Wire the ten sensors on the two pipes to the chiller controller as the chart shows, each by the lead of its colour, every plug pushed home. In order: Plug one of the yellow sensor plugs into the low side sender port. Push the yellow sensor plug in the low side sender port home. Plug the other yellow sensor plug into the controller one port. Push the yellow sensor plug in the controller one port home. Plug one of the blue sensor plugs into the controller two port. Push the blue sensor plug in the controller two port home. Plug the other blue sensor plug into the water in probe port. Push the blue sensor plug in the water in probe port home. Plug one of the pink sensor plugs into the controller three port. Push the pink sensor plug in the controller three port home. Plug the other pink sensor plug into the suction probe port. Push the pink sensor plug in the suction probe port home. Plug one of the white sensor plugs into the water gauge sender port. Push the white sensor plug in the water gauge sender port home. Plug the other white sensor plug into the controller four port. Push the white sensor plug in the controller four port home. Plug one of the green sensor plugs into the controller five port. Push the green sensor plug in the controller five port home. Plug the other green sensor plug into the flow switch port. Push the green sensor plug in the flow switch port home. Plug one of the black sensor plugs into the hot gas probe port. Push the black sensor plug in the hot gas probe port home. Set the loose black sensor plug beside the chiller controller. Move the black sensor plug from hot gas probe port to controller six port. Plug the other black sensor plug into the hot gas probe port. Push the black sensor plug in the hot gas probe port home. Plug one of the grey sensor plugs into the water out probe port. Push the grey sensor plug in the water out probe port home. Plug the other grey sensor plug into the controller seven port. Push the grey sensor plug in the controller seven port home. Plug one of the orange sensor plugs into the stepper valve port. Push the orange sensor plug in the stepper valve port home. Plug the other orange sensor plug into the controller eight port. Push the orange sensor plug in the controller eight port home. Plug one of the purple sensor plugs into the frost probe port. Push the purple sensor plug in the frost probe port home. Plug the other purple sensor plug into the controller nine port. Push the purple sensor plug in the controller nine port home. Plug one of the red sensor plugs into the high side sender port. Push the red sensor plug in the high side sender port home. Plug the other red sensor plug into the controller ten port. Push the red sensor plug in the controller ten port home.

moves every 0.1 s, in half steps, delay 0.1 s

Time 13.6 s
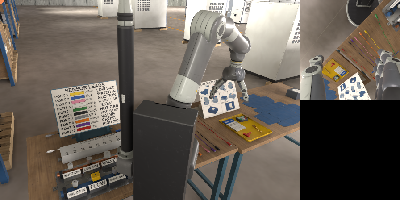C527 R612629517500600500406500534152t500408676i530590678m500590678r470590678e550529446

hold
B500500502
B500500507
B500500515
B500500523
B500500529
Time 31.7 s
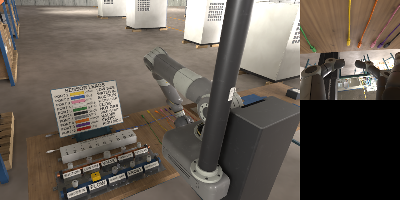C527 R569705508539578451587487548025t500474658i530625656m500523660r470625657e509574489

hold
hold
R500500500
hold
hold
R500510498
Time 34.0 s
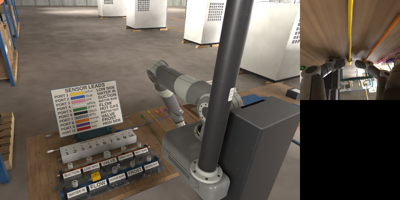C527 R570725507538578451588487547022t500476657i530625656m500521660r470625657e513590493

Rt500503501m500495500
Rm500495500
Rt500502501m500495500
Rt500503501m500495500
Rt500503501m500495500
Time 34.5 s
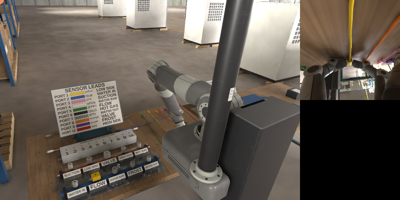C527 R569725507538578451588487547011t500480657i530625656m500515660r470625657e513590493

Rt500503501m500495500
Rt500501500i500499501m500496498
Rt500507496i500494505m500486491r500497503
Rt500513492i500493506m500478484r500493506
Rt500515491i500493506m500475482r500492506
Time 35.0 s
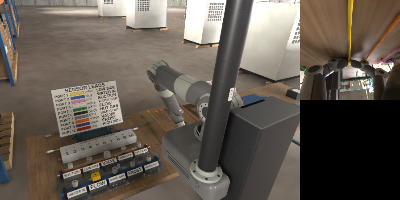C527 R569725507538578451588487546007t500482657i530622659m500512660r470623658e513590493

Rt500516491i500492506m500474482r500492506
R502502500i500492506r500492506
R502500500t500517491i500492506m500473482r500492505
R502496498i500492506m500473481r500492505
R500492498i500492505r500492505
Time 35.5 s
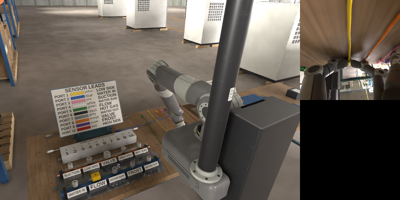C527 R570725508538578451587486546006t500482657i530616664m500511661r470612667e512590493

R500484498t500518489i500492505m500472480r500492505
R500478500i500492505r500492505
R500474500t500517490i500492505m500474482r500492504
R500470500t500513492i500492505m500478486r500493503
R500472500t500510495i500491504m500483491r500494503
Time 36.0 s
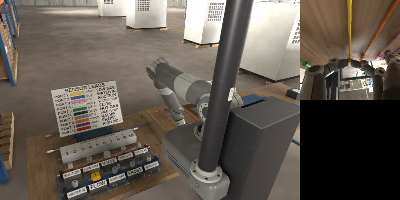C527 R570720507538578451588486546006t500482658i530605672m500511661r470600674e512586492

R500480500t500509495i500494503m500485491r500495502
R500488500
Ri500497501r500499500
hold
hold
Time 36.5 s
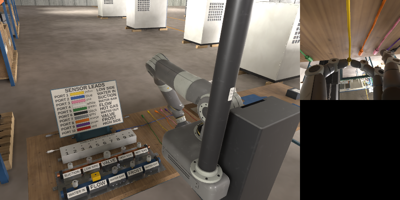C527 R570715507538578451588486546006t500482659i530595676m500511661r470593677e511582492

R500488498
R497474496500498500500
R495450493504494497500
R490428490505488493500
R487410486507484491500t500510494i500501500m500484490r500501500
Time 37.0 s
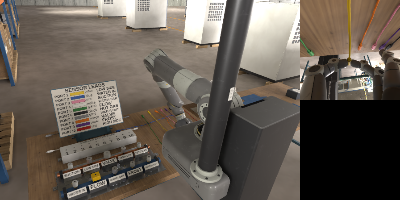C527 R569705506542579455585483550006t500482659i530594677m500511661r470594677e506572487

R487400484509480490500t500512493m500481488
R489394484509478490500t500513492m500479486
R489394484509478490500t500515491m500476484
R487396484510478490500t500517490m500474482
R487394482511478492500t500518488m500472479
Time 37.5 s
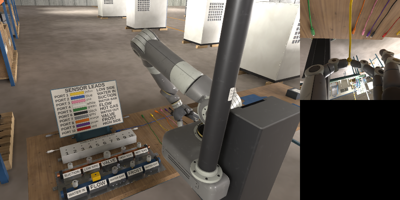C527 R566679502554579471573473563006t500482659i530595677m500511661r470595677e496552470

R485394482511478494500
R483396483511478494500
R479396481511478496500
R472400480512478498500
R464410480510480500500
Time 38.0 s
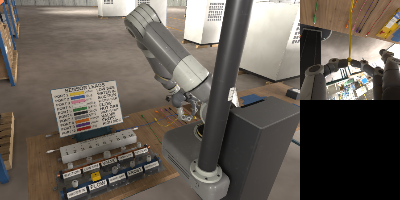C527 R560649498560579494557462573006t500482659i530595677m500511662r470595677e493527439

R452422480509480503500e548432399
R434442479509480505500e553442408
R419464477511480506500e543460418
R409488477510478509500
R401506478508478511500
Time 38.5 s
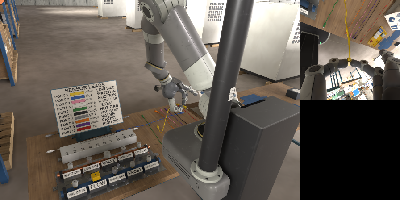C527 R543633492554583514544457579006t500482659i530595677m500511662r470595677e506509411

R401520480508480513500
R401530480507480517500
R403534480506478521500
R404536482504478524500
R406536484502480526500
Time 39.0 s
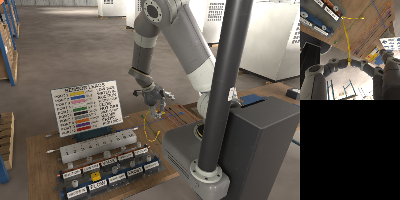C527 R515641486537588530533457584006t500482659i530595677m500511662r470595677e509508400

R406538486503480528500
R406538484501480530500
R406538484499480533500
R408538485500482535500
R412538487498484535500
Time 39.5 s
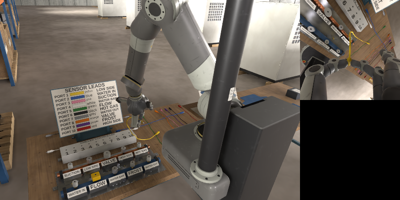C527 R488652481507593536527464589006t500482659i530595677m500511662r470595677e509508403

R421534487497486533500
R432528491497488529500
R438524492496488527500
R438524492495490529500e512504585
R438526492495492531500e504514584
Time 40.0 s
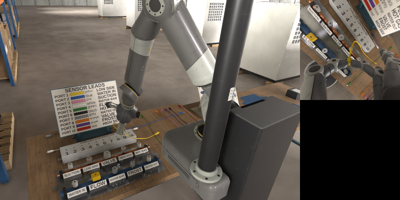C527 R465662478476591532525474593006t500482659i530595677m500511662r470595677e509509423

R433530489493490532500e496524586
R427534488494490536500e489536591
R425538488492492538500
R425540490493492540500
R425544490493494540500
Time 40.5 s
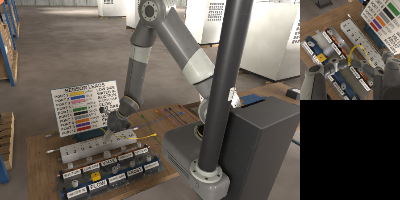C527 R447670474449582525523485596006t500482659i530595677m500511662r470595677e505517440

R430548492493496540500
R434552495494496536500
R443558498494496534500
R453558498495498527500
R465552500497500519500
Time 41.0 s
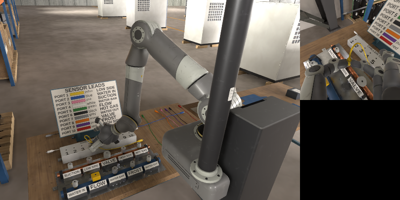C527 R428684472425563518522498597006t500482659i530595677m500511662r470595677e496540462

R478540502498500511500
R488526502
R496512503500500502500
Rt500515491i500498500m500476484r500498500
R500500502t500512493i500496501m500481488r500496501
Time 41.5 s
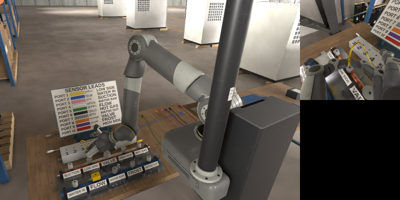C527 R423692472421558518522501597006t500482659i530593677m500511662r470593677e493554468

Rt500509495m500485491
Ri500499500r500500501
Ri500502500r500502500
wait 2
R500506500500500502500
R500512502503500504500i500501499r500501499
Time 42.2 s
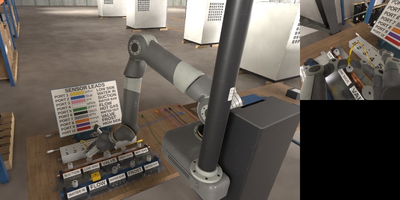C527 R423693472420558518522501597006t500482659i530594677m500511662r470593677e493555469

R502522502503500506500
R502530502503500508500
R500530502
R500526502501500504500
R500520500
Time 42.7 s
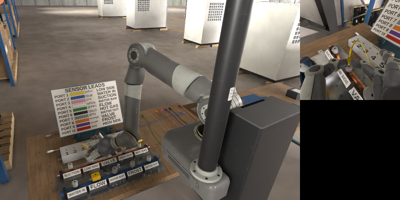C527 R423699472418554519522500598006t500482659i530595676m500511662r470594677e492564472

R502518500
R502514500e493514497
R502512500
R502514500t500511493m500483489
R502516500t500513492m500480487
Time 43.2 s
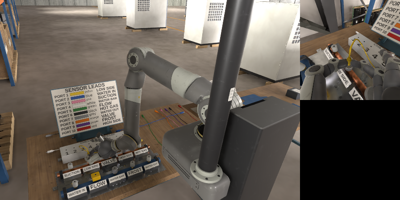C527 R423703473417553519522500598006t500482659i530595676m500511662r470594677e491568473

R502514500t500514491m500478485
Rt500516490m500475483
R502508500t500517489m500473481
Rt500518488m500472479
Rm500472480
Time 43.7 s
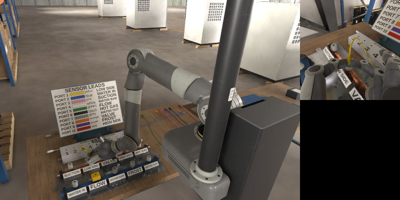C527 R423704473417553519522500598005t500482659i530595676m500511661r470594677e491570473

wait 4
Rm500474481
Rt500509495m500486492
Rt500499500m500500501
Rt500498500m500502500
Rt500496500m500503500
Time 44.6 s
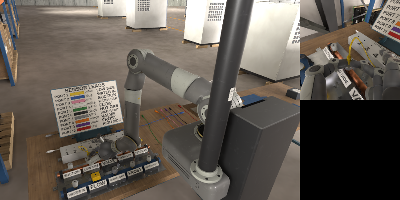C527 R423704473417553519522500597005t500482659i530595676m500511661r470594677e491570473

Rt500495500m500505500
Rt500494500i500510495m500509500r500510495
Rt500498499i500519489m500507499r500519489
Ri500520488m500504499r500523487
Rt500502499i500519487m500501499r500519487
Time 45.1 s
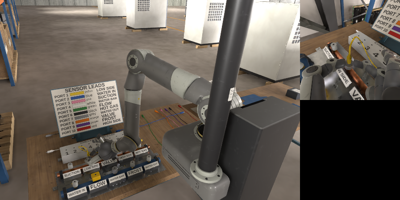C527 R423705473418553519522500597019t500477659i530603672m500519661r470602672e491571473

Ri500513491r500512491
Rt500501500i500508494
R496498501i500504497
R492494499i500501499r500505496
R490492500i500502498r500505496
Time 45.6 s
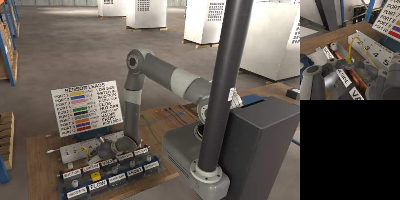C527 R423704473418553519522500597018t500478658i530623659m500519660r470620662e491570473

R492492501r500505496
R492494501
Ri500503497
hold
hold
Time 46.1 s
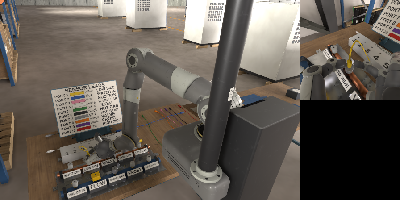C527 R421703473418553519522500597018t500478658i530622659m500519660r470624657e491569472

R500498500
Ri500504496
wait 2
Rt500505500i500503498m500495500
hold
Rm500495500
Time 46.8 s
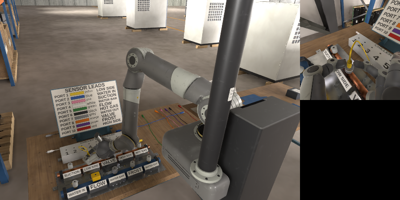C527 R421703473418553519522500597014t500480658i530623658m500517660r470625657e491569472

Rt500499500m500494500
Rt500502498i500499501m500493496r500498501
Rt500509495i500493506m500484490r500495504
Rt500516491m500477484r500493506
Rt500516491i500492506m500477484r500492506
